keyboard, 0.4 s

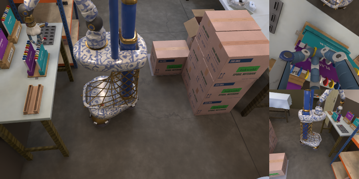R -606 994 1106, 0 100 1, 13 1 -99, 0, tips 0 -8 144, 5 5 144, -4 5 144. Base. Camera 1915, 4 80 59, 100 -6 0

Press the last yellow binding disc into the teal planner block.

> r7 thumb 0 -29 20 index 32 21 33 middle -33 21 34
